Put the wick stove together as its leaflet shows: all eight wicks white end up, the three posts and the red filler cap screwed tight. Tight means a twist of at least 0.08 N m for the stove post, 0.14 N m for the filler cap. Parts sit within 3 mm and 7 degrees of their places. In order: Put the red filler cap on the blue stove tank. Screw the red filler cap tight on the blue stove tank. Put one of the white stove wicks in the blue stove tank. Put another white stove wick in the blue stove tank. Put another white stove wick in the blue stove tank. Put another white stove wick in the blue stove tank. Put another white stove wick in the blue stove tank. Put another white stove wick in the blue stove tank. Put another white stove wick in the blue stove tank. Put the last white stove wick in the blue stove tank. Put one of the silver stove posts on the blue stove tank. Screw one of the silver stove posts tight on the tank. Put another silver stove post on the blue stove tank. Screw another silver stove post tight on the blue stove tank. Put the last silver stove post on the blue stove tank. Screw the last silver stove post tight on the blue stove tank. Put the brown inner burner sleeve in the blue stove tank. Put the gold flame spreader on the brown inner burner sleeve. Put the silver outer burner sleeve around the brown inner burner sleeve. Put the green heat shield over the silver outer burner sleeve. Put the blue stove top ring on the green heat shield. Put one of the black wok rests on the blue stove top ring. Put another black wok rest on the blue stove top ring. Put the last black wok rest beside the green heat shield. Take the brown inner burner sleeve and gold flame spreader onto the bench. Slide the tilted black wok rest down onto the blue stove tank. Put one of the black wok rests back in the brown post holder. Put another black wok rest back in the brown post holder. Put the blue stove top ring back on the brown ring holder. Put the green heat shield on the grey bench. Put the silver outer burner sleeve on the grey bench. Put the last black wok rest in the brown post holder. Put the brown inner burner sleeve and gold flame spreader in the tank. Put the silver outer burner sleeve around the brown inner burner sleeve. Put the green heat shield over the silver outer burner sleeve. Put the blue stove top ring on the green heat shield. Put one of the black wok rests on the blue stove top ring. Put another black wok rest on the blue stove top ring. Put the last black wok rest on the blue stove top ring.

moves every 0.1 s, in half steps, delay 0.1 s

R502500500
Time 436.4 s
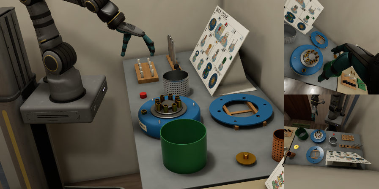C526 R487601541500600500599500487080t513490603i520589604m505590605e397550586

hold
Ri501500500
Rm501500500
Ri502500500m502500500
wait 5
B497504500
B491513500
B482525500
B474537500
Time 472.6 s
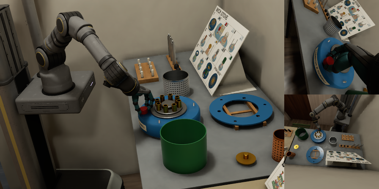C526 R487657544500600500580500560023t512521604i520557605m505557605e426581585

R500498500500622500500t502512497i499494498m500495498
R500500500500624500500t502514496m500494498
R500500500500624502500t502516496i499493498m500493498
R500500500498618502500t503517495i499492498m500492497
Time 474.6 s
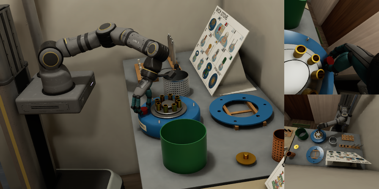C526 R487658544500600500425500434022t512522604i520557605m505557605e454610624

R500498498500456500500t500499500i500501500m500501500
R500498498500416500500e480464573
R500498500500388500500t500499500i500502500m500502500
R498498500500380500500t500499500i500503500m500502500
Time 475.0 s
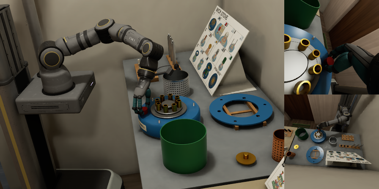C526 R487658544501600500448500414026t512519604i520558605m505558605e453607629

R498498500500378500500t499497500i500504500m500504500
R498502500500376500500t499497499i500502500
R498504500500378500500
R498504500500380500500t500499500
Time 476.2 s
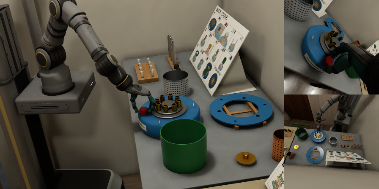C526 R486657544500600499600500503033t512516605i520562606m504562605e420570596

R502502500502376500500
R500502498502376502500
R498504500502398502500t501506500i499495500m501496501
R498504502502438502500
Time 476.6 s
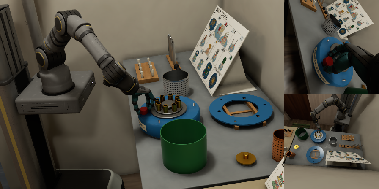C526 R487657544501600499571500571034t512516605i521563605m505562605e425581584

Rt500506500i500495500m500495500
Rt500502500i500495500m500494500
R500500500t500500499i500495500m500499500
Rt500502499i500499499m500499499
R500500498500522502500t501511498i499497499m500496498
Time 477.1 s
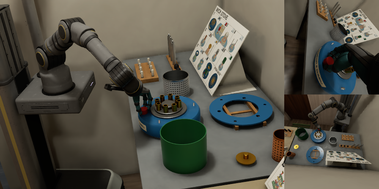C526 R487658544501600500557500582025t512519605i520557606m505558606e428588580

R500500500500562500500t502517496i499494498m500492497
R500498500500600500500t501515497m500493498
R500498502500618500500
R500498500500622500500t502516495i499493498m499492497
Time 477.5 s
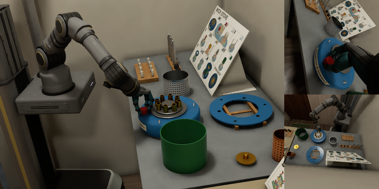C526 R487658544500600500579500562023t512521604i520557605m506557605e425581584

R500498500500622500500t502518495i499492498m499491497e474440576
R500498500500624500500t503520494
R500498500500624502500t503519494m500491497
R500500500498618502500i498492498
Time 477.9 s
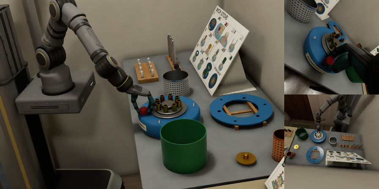C526 R487658544500600501600500491022t512522604i521557605m505557605e420570596

R500502500498610502500m500490496
R500502500498604500500
R500502498498608502500e606566645
R502500498498614502500
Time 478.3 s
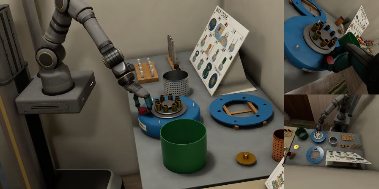C526 R486658544500600502571501429022t513523604i520558605m505558605e425568611

R504496497496620503500t501517495i498490497
R504496499496622503500
R504496499496624503500
R502496498496624503500
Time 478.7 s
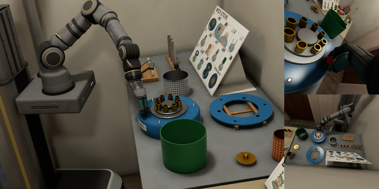C526 R487658544501600502508502400022t513522604i520557605m505557605e444589635

R500496498499624504500
R500498498499616504500e537574417
R498498498499582504500
R498496500499542504500
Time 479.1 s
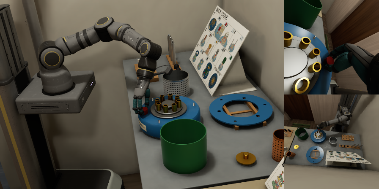C526 R487658544501600500438501422022t511522604i520556605m505557605e453607629

R498496500
hold
hold
Rt503519494i499492498m500492497
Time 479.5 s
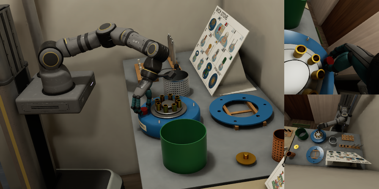C526 R487658544500600500424500434022t511522604i520556605m505557605e454610624

R498496500500500500500
hold
R498494498
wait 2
Rt502510498i499496499m500496499
R498496498500490500500t500501500i500501500m500499500
R498496498500452500500t500499500m500501500
R500496500500408500500t500499500i500502500m500502500e476456578
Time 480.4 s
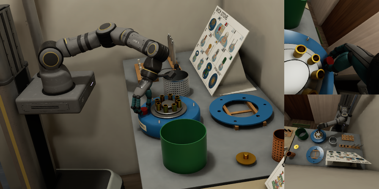C526 R487658544500600500425500434023t512521605i520557605m505557605e454610624

R500496500500376500500t500499500i500502500m500503500
R498498500500372500500t501503500i500498501m500499500
R496500501498408500500i500496501m500499500
R498502500498452500500i500495500m500499500
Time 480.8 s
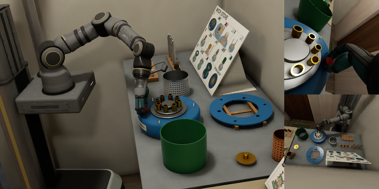C526 R487657544500600501479501402028t512518605i520559605m505560605e449599636

Rt500506499i500497499m500498499
Rt500513497i499494498m500495498
R500500500t501520494i498491497m500492497
R500500500500506500500t501522493i498489497m500492497
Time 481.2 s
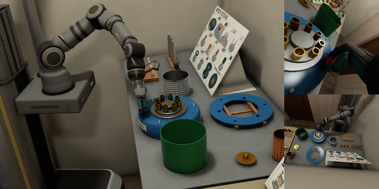C526 R487658544500600500500500400024t513520605i520557606m505557605e446593637

R500498500500532500500
R500498498500562500500t501517495i499490497m500494498
R500498498500584500500t501514497i499491498m500495499e539578478
R500498498500592500500
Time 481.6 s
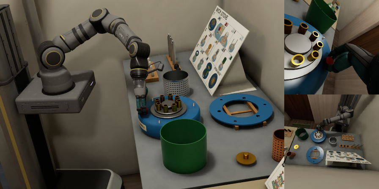C526 R487658544500600500477500403022t512521605i520557605m505557605e448597637

R500498498500592500500t503516496m500493498
R500500498500588500500t503519494i498490497m500492497
R498500498500562500500t505521494i498490497m500491497
Ri498490497
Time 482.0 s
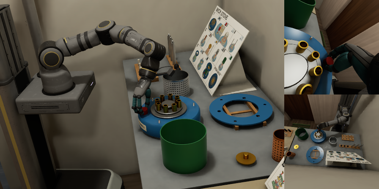C526 R487658544500600499430500429022t509521604i520556606m506557605e454608628

Rt508520494
R498498500t509520494
hold
Rt507516496i498493498m499493498
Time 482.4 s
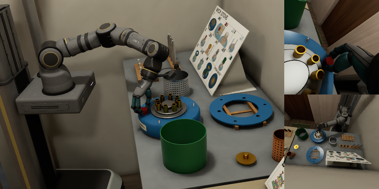C526 R487658544500600500425500434022t509521604i521556605m506557605e454610624

Rt502505499i499497499m500498499
R498498500500492500500t499500500i500501500m500501500
R500498500500452500500t500499500i500501500m500501500
R500498500502408500500t500499500i500502500m500502500e476460578
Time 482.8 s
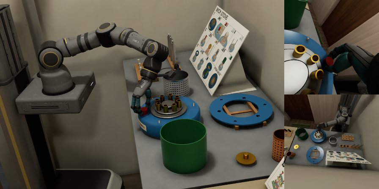C526 R487658544500600500427500432025t508520605i521557606m506558605e454610624

R500498500500376500500t500498500i500502500m500503500
R498498500500372500500t504506499i499497499m499498499
R498500500498408500500t505514497i499493498m499494498
R498500500498452500500t505521495i498490498m499491498
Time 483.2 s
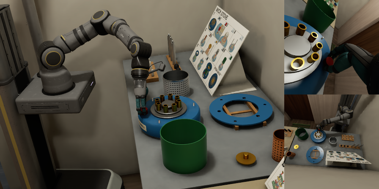C526 R487657544500600501487501401026t510520605i520558605m506559605e449599636

Rt502521494i499489498m500491498
Rt500517495i499490498m500494499
Rt499515496
R502500498500504500500t499517495m500494498
R502500498500530500500t500519494i498489497m500493497
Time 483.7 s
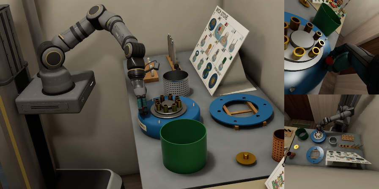C526 R486657544500600500499500400023t512522605i521558606m505557605e446593637

R502500498500562500500t500520494
R502500498500584500500
R500500498500592500500m500492497
R498500498500594500500t506516496i499491498m500492498
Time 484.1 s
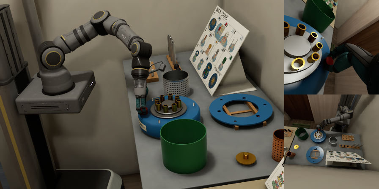C526 R487657544500600500471500404022t507523604i520557606m506558605e450601636

R498500498500588500500t509517495i498491497m499491497
R498500498500562500500t511518495i498490497
Rt512518495
R500500500500510500500t513517495
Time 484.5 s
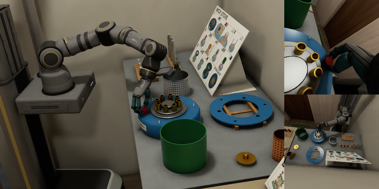C526 R487658544500600500427500431019t503524603i521556605m505556605e454609625

hold
R502498498t514517496i497490497
Rt511512497i498492497m500496498
R503498495500498500500t504504499i499497499m500498499
R503498495500488500500t499500500i501500500m500501500e500500508
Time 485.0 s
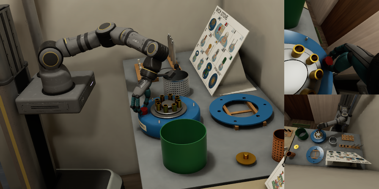C526 R486658545500600500424500435018t504525603i521556605m505555604e454610624

R504498497500450500500t500499500i500501500m500501500
R504498497502406498500t501499500i500502500m500502500e477462580
R502498500502376498500t502499500i500503500m500502500
R500500500500372500500t511504501i499498500m501500501
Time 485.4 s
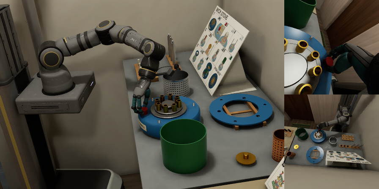C526 R487658544500600501443500418023t502522603i521558605m505557604e453607630

R498500500496408501500t510511499i498494499m500496499
R498500500496452501500t509519496i498490498m500492498
Rt504521494i498490497m500491497
Rt501515496i499492498m500495498
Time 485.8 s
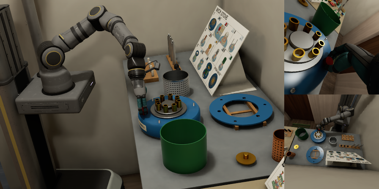C526 R486657544500600500499500400023t510522604i520558605m505557605e446594637

Rt500516495m500495498
R500500498500506500500t500518495i499491498m500494498
R500500498500532500500t501520494i499490498m500493498
R502500498500562500500
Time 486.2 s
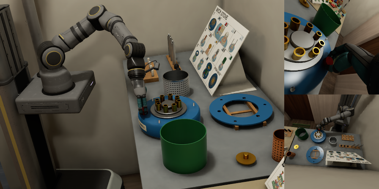C526 R487657544500600500498500400022t508523604i521558605m505557605e446594637

R502502498500584500500i498490497m500492497
R500500498500592500500
R498500498500594500500
R498500498500588500500t508515496i498493498
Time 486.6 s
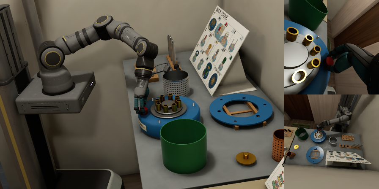C526 R487657544500600500451500413019t502525603i521556605m505557605e451605634

R498500498500562500500t510516496i498492498
hold
hold
Rt512515497i498492498
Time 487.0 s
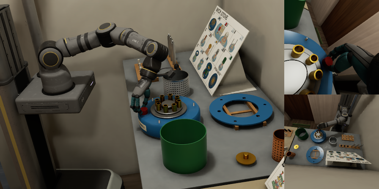C526 R486657544500600499424499434015t501527602i521555605m505554604e454610625

R504500497502500500500
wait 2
Rt510511497i498493498m500497499
R504498497t503504500i499498500m500499500
Rt500499500i500501500m500501500
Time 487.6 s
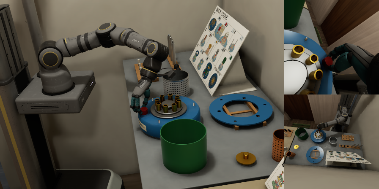C526 R486657544499600500424500435015t501527602i521556605m505554604e454610624

Rt500499500i500501500m500501500
Rt501498500i500502500m500502500
Rt501498500i500502500m500502500
Rt504492501i500506500m500506500
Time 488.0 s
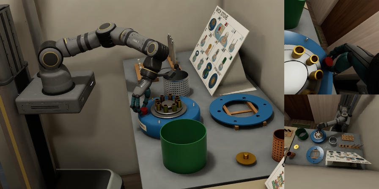C526 R486657544500600500424500435020t499524602i521558605m505557604e454610624

Rt508488501i500508500m500511500
Rt511489502i499505500m500509501
Rt509495501m500504501
Rm500499501
